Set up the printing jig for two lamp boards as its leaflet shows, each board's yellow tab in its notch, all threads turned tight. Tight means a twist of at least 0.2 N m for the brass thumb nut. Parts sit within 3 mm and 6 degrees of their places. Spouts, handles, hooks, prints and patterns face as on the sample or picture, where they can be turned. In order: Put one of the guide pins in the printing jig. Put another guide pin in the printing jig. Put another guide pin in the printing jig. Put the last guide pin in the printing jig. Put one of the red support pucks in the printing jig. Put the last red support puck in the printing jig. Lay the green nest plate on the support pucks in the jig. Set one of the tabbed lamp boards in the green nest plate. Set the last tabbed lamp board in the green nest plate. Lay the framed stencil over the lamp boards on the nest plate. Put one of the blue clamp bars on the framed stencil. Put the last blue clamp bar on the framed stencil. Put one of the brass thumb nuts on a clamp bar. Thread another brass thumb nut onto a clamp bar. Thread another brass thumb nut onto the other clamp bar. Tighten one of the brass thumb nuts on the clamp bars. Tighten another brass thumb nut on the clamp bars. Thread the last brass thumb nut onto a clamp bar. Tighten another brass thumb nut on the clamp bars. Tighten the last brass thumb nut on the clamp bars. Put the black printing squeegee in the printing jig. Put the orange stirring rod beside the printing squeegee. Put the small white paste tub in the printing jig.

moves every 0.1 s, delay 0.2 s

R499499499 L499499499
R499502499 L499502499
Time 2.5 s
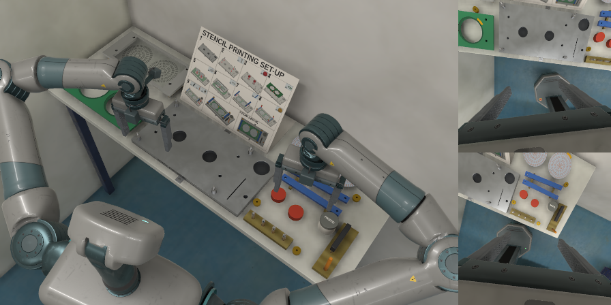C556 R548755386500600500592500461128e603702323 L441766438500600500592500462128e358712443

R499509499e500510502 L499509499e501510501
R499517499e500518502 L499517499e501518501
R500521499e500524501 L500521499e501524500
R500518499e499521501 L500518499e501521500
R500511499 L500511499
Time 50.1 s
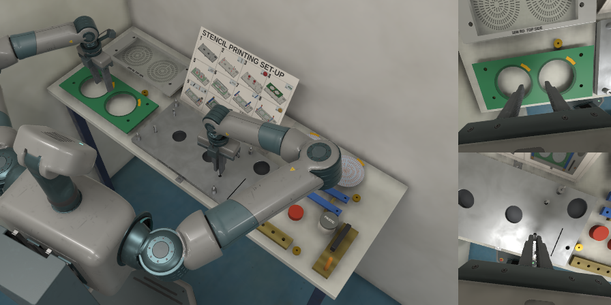C556 R493822449500600500588500452008e557734397 L383817538500600500579500438056e309746494

hold
hold
hold
R501499498
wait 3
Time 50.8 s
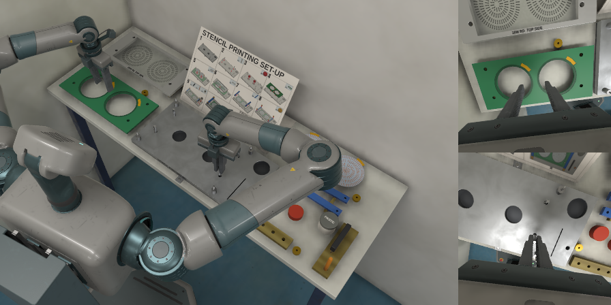C556 R493822449500600500588500452008e557734396 L382817538500600500579500438056e309746494

hold
R501501499
R501502499
R501504499
R500505499
R500506499
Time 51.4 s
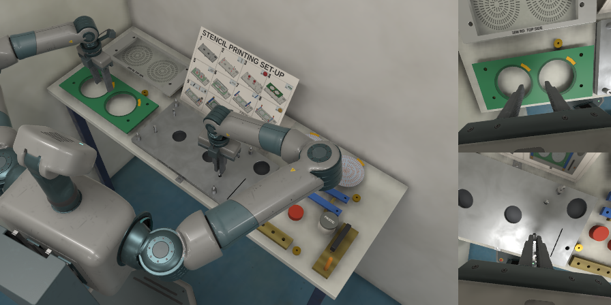C556 R493823449500600500588500452008e557734396 L382817538500600500579500438056e309746494

R500506499
R500506499
R500506499
R500506498
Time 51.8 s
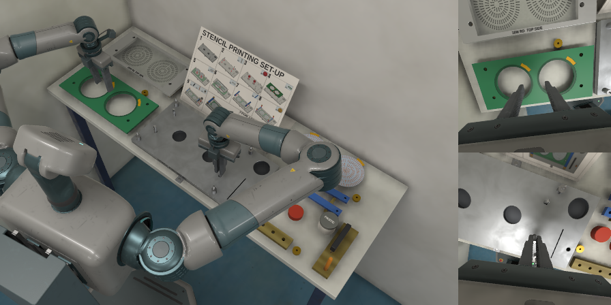C556 R493825449500600500588500452008e557736397 L382817538500600500579500438056e309746494

R501508498
R501509499
R501509499
R501509499
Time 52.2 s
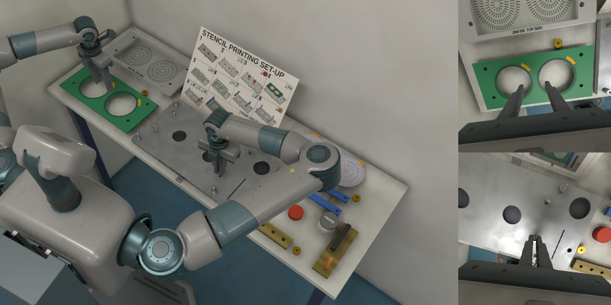C556 R493826449500600500588500452008e557737397 L382817538500600500579500438056e309746494

R501509499
hold
hold
hold
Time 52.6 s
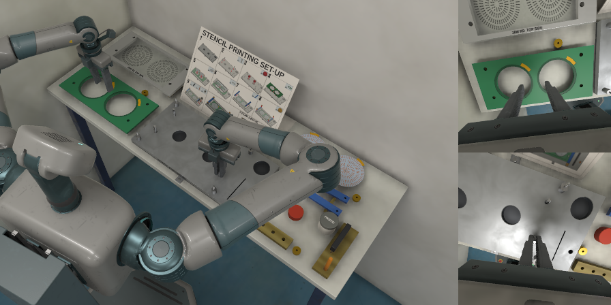C556 R493828449500600500588500452008e557738397 L382817538500600500579500438056e309746494

R501500499
hold
hold
hold
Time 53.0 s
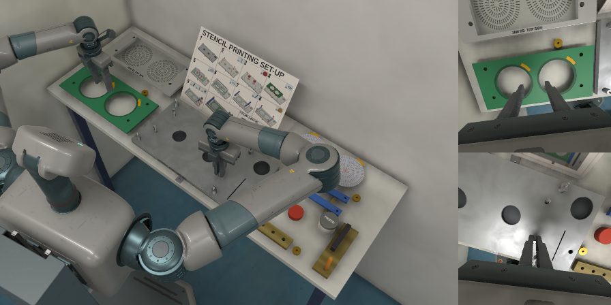C556 R493828449500600500588500452008e557738397 L382817538500600500579500438056e310746494

R500499498
hold
R500499499500500500500
hold
R500499499500500500516
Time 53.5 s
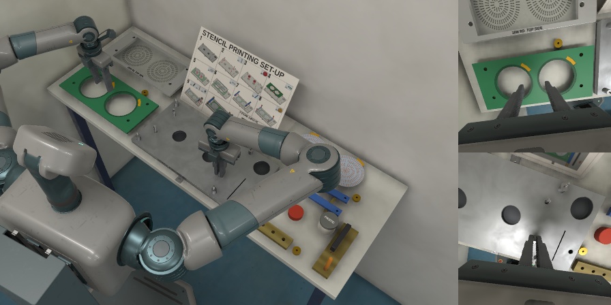C556 R493828449500600500588500452008e557738397 L382817538500600500579500438056e309746494

hold
hold
hold
hold
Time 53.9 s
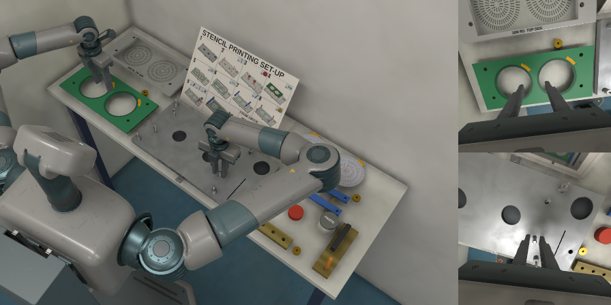C556 R493828449500600500588500452024e557738397 L383817538500600500579500438056e309746494

R501498498
R501497498
R501489498
R501478499
R506473497
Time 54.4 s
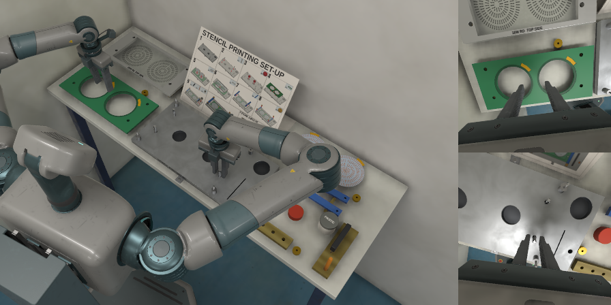C556 R493827449500600500588500452024e557737397 L383817538500600500579500438056e309746494

R514475494
R528483489
R542491484500500500540e517498462
R556496479500500500540e522502448
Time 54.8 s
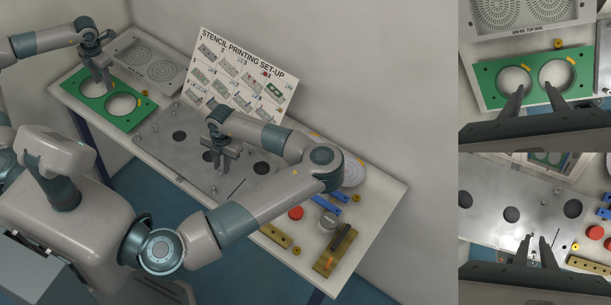C556 R497819447500600500588500452024e559733392 L382817538500600500579500438056e309746494

R564499476500499500529e522505442
R569502474e520509439
R571505474e517511440
R567510475500500499500e513512446
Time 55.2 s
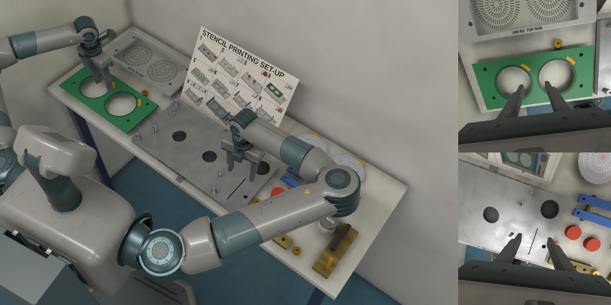C556 R517818441499600500588501453068e567734373 L383817538500600500579500438056e309746494

R560513477e509512455
R548513482
R534511487
R520507492
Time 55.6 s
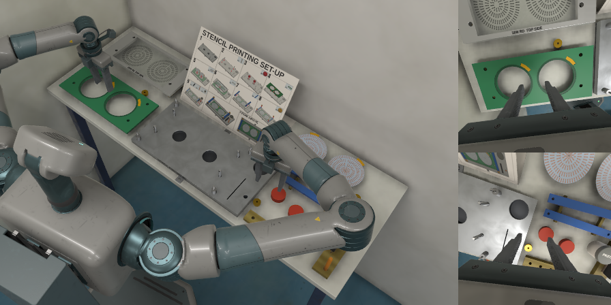C556 R538822433499600501588501453068e571738356 L383817538500600500579500438056e309746494

hold
hold
hold
hold
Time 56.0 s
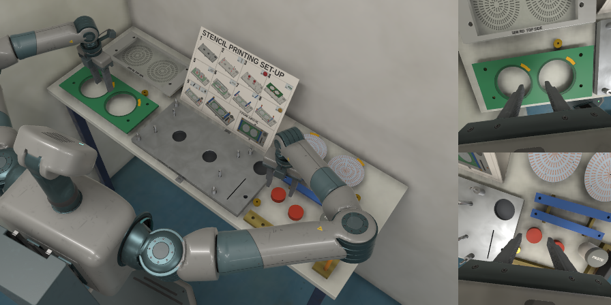C556 R543824432500600500588500453068e571740352 L383817538500600500579500438056e309746494

hold
hold
R499499500
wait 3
R499502499
R499507499
R498514499
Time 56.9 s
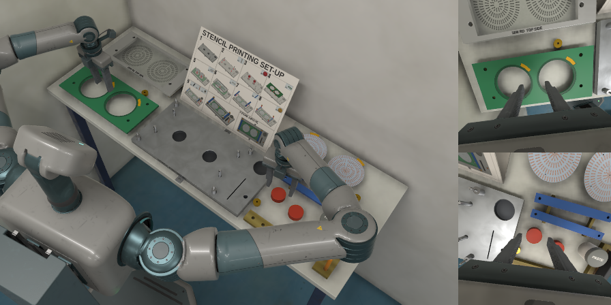C556 R543824432500600500588500453068e571740353 L383817538500600500579500438056e309746494

R498520499
R498519499
R499515498
R499508499
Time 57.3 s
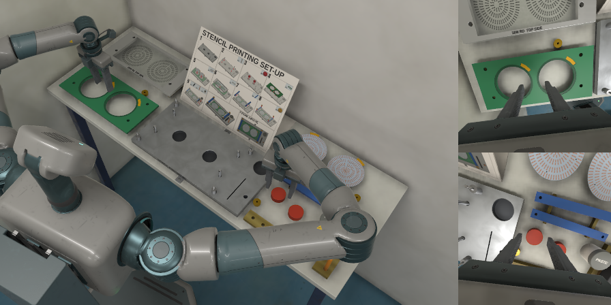C556 R542829432500600500588500453068e571742354 L383817538500600500579500438056e309746494

hold
hold
hold
R500499499500500500473
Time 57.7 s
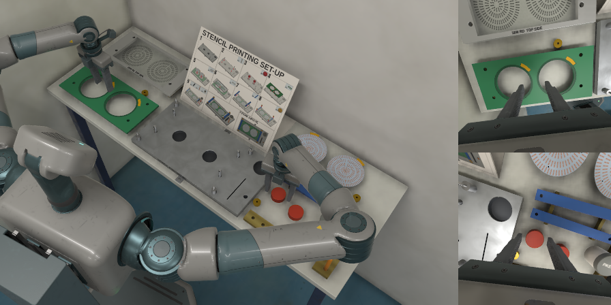C556 R542832432500600500588500453068e571743354 L383817538500600500579500438056e309746494

hold
hold
hold
R499499499
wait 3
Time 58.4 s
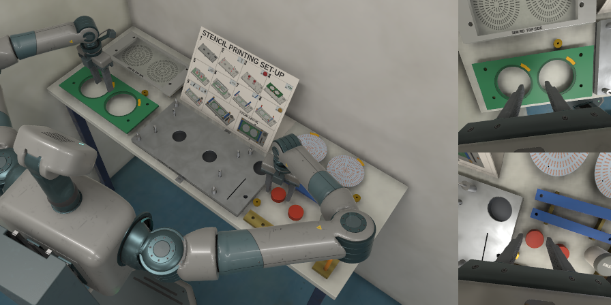C556 R542832432500600500588500453047e571743354 L383817538500600500579500438056e309746494

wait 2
R500494499
R499488500
R497475501
R493465504e499484503
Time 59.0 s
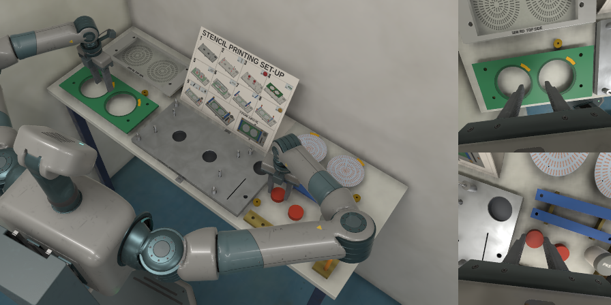C556 R542831432500600500588500453047e571743354 L383817538500600500579500438056e309746494

R483459510e497478513
R472460518
R458469528
R448479536
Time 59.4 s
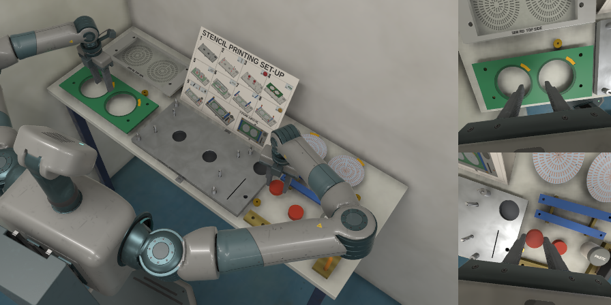C556 R538819435500600501588500453047e570737357 L383817538500600500579500438056e309746494

R440489540e483488566
R437495542e478490570
R436498542e474493570
R436499542e470495569
